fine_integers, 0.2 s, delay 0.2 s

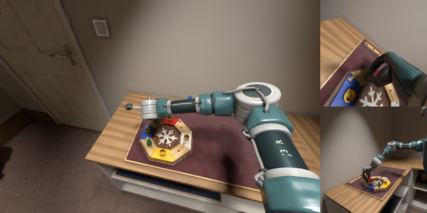R 587 48 89, 10 -4 -99, 98 -16 10, 17, tips 15 28 124, 23 58 125, 6 63 126, -10 43 56, -22 41 51. Base. Camera 136 3 610, 72 4 -70, 5 -100 0
58663,4818,8903,23284,19711,767,1686,1489,2836,12420,2312,5778,12497,650,6265,12582,-998,4276,5649,-2176,4137,5131,0,0,0

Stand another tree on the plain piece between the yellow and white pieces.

58775,4356,11823,23281,19713,779,3352,1487,2266,12423,2312,7007,12500,646,7193,12485,-988,4146,6381,-2176,3937,5631,2,9,2
